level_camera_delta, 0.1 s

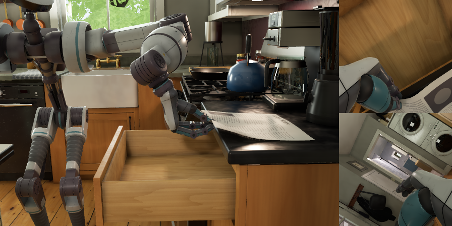R -680 54 998, 93 -6 -35, -35 -3 -93, 119, tips 21 -14 152, 30 130 154, 6 130 155. L 111 272 1047, 95 31 6, 31 -95 1, 0, tips 21 -48 155, 30 -64 155, 6 -63 156. Camera 1198, 0 22 98, 100 2 0

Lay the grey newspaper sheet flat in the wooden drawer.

R500500500t500500500 L481485506502501501501t500490497i500507498m501503498
